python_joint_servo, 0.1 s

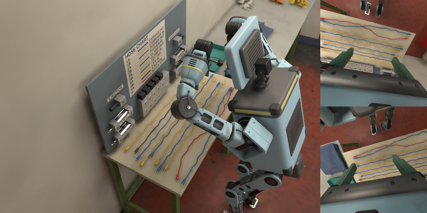R joints 138 38 -65 115 -42 114 -84, 284 -162 418, -13 2 -99, 4 100 2, 103. L joints 143 24 -71 97 126 -115 86, 353 95 450, 0 0 -100, 0 100 0, 110. Torso joints 452. Base. Camera -133 1167 1489, 40 -56 -72, -85 -53 -6
right.servo_j([2.403, 0.671, -1.133, 2.002, -0.729, 1.983, -1.469])
right.gripper.move(0.103)
left.servo_j([2.492, 0.425, -1.240, 1.694, 2.204, -2.002, 1.504])
left.gripper.move(0.110)
torso.move(0.452)
base.move(0.000, 0.000, 0.000)

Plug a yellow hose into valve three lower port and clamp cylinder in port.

right.servo_j([2.325, 0.750, -1.179, 1.966, -0.746, 1.879, -1.433])
right.gripper.move(0.063)
left.servo_j([2.490, 0.423, -1.241, 1.692, 2.203, -2.001, 1.503])
